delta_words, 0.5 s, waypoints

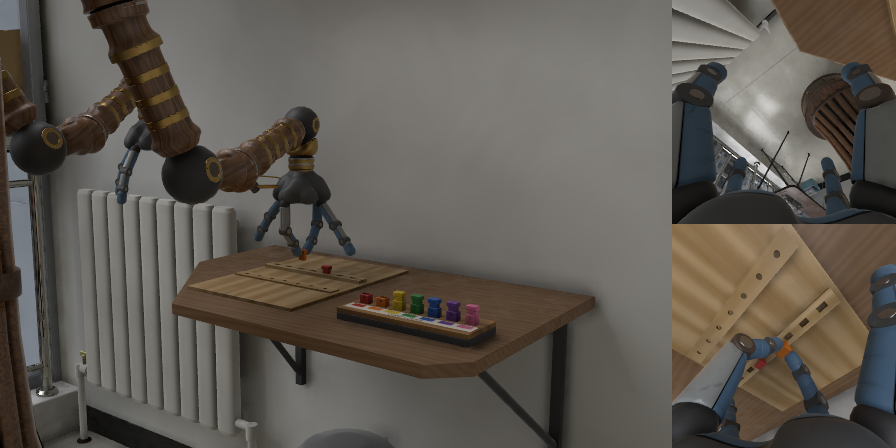R -79 365 1820, 0 100 0, 62 0 79, 12, tips 0 -16 179, 137 0 165, 0 15 179, -140 0 163. L -455 257 1986, 0 100 0, 88 0 -48, 195, tips 0 110 179, 110 0 179, 0 -110 179, -110 0 179. Camera 432, 0 17 99, 100 0 0

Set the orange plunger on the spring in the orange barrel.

R right 43 up 31 near 93 ccw 1 close 12t500501500i501500500m500497498r503500502 L up 1 ccw 1
